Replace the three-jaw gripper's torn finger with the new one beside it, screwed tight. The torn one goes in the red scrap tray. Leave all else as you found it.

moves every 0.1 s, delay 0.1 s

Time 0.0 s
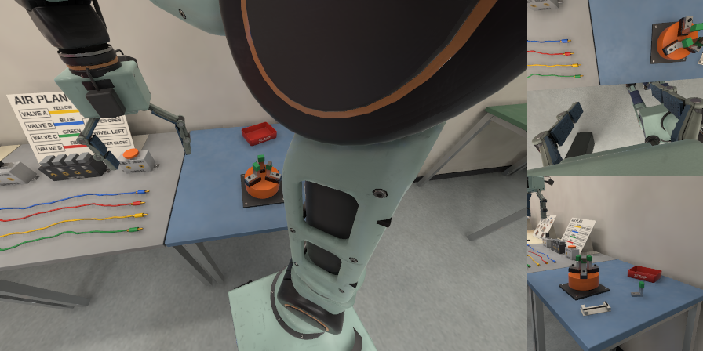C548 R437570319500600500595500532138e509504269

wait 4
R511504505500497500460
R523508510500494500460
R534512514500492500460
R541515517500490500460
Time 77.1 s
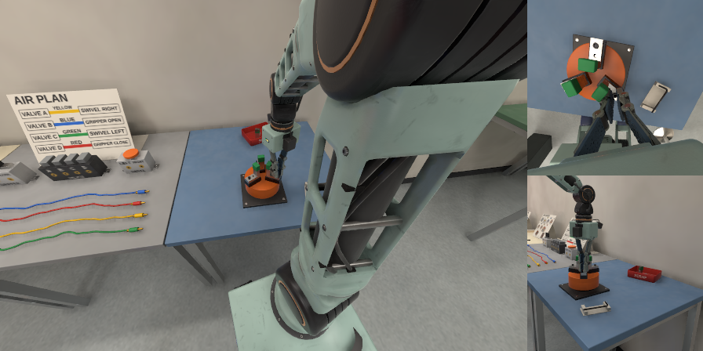C548 R512615351499600500581501559012e518504274

R500500500500447500500
R500500500500446499500
R500500500500445499500
R500500500500450500500
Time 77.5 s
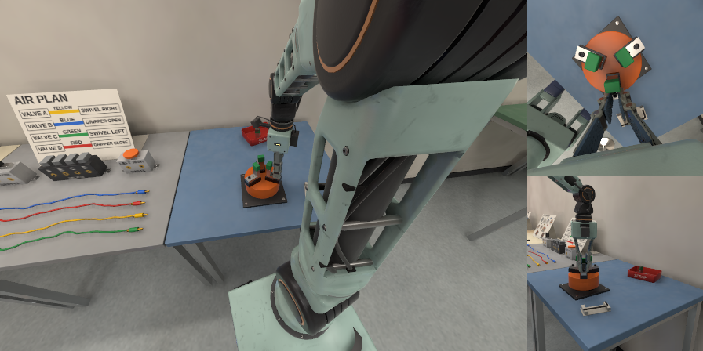C548 R512615351500600499515501599014e518504274

R500501500500469500500
R500500500500493500486
R500500500500521500500
R501500500500544500500
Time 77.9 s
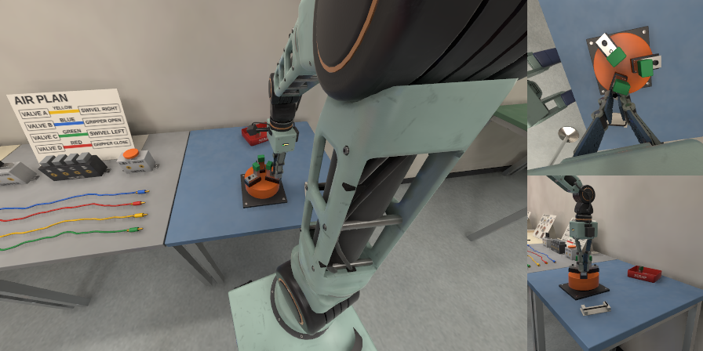C548 R512615351500600499491501600009e518504274

R500500500500553500500
R500500500500555500500
R500500500500555500500
R500500500500551500500
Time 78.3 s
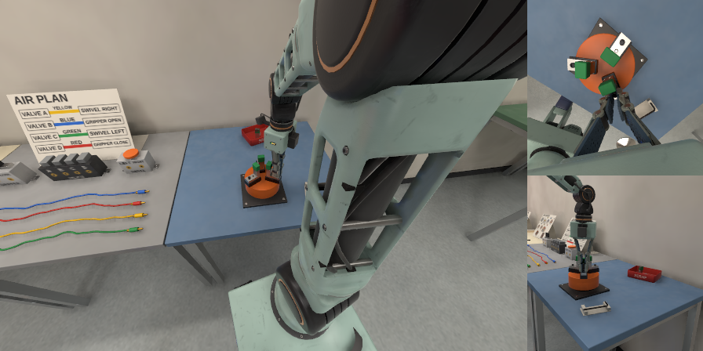C548 R512615351500600499567501574009e518504274

R500500500500531500500
R500500500500507500515
R500500500500479500505
R500500500500456500500
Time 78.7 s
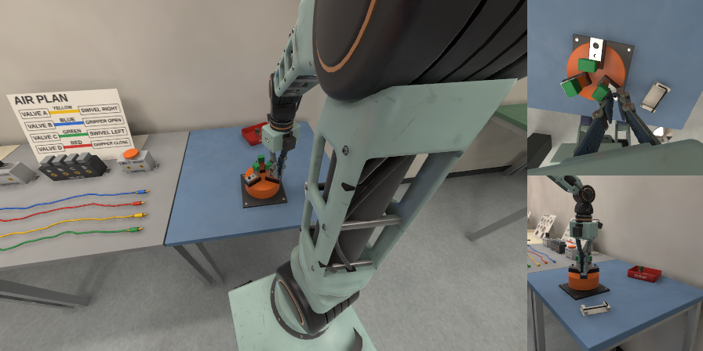C548 R512615351500600499581500558015e518504274

R500500500500446500500
R500500500500445500500
R500500500500445500500
R500500500500449500500
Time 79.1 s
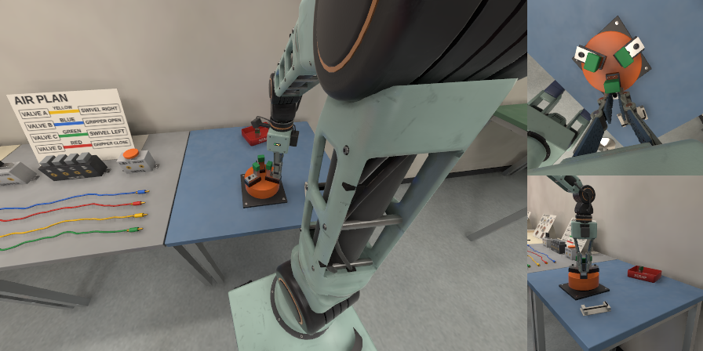C548 R512615351500600499505501600014e519504275

R500500500500468500500
hold
R500500500500498500500
hold
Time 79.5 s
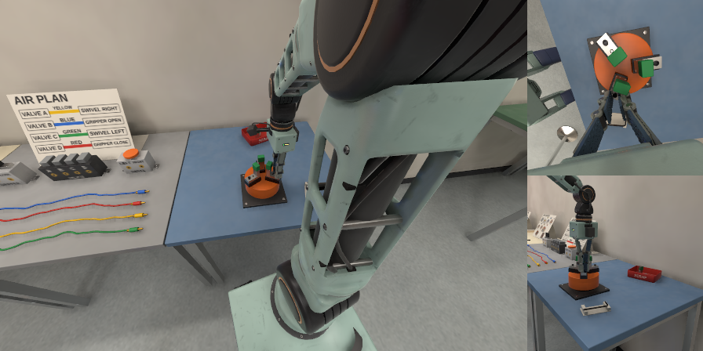C548 R512615351500600499476501597014e519504275

hold
hold
R500500500500504500486
R500500500500524500500
R500500500500544500500
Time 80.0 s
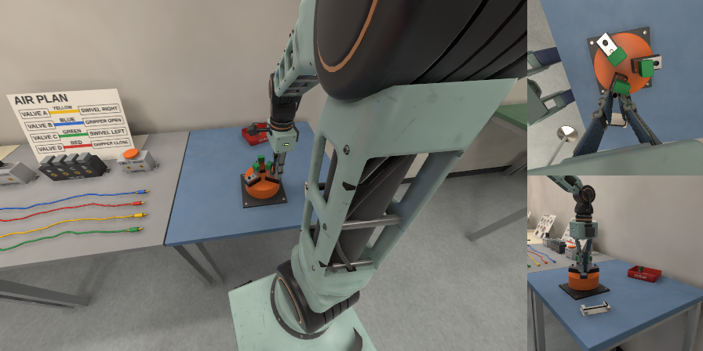C548 R512615351500600499483501599010e519504275

R500500500500553500500
R500500500500554500500
R500499500500554500500
R500499500500551500500
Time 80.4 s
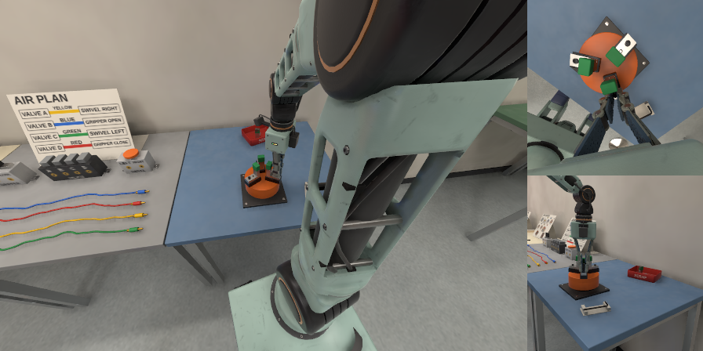C548 R512615351500600499559501581009e519504274

R500499500500532500500
R500499500500507500514
R500499500500478500505
R500499500500456500500
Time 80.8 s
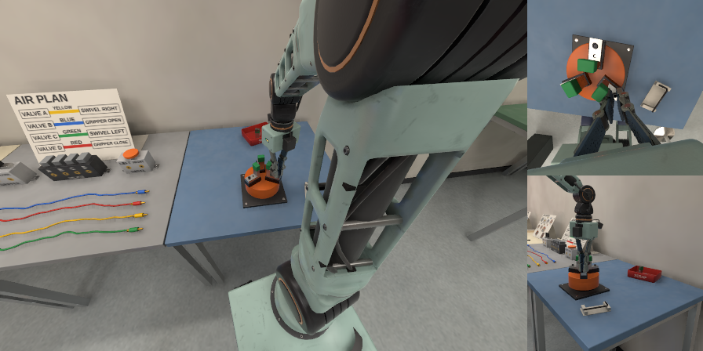C548 R512615351500600499584501555009e519504274

R500500500500447500500
R500501500500445500500
R500500500500446500500
R500500500500449500500
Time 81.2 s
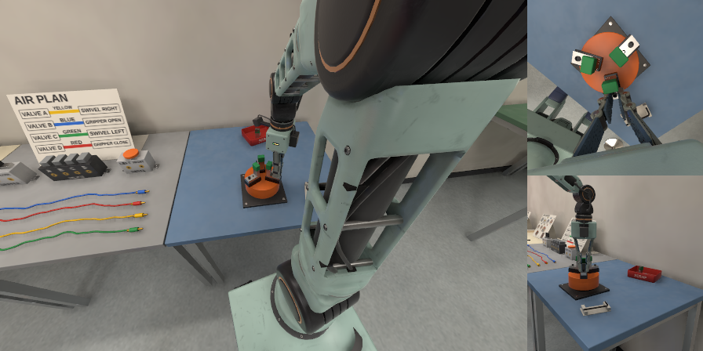C548 R512615351500600499515501599014e519504275

R500500500500469500500
R500500500500492500486
R500500500500521500500
R500500500500544500500
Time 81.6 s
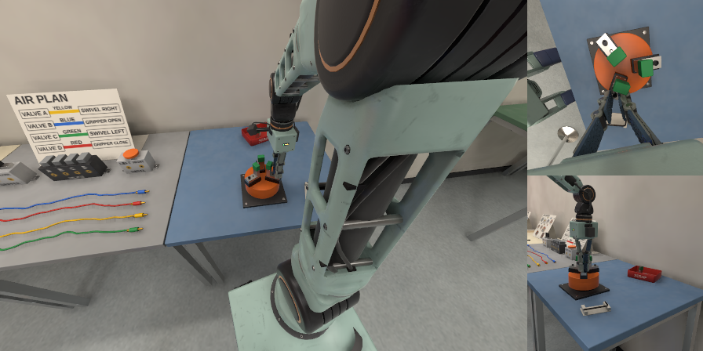C548 R512615351500600499483501599010e519504275

R500500500500553500500
R500500500500554500500
R500500500500556500500
R500500500500552500500
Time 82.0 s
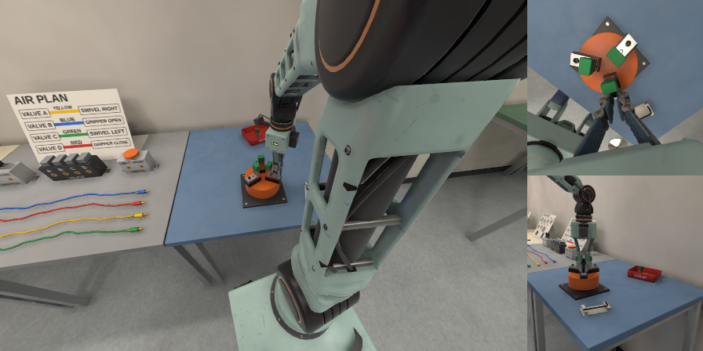C548 R512615351500600499549501587009e519504274

R500500500500531500500
R500500500500506500514
R500500500500479500505
R500500500500456500500
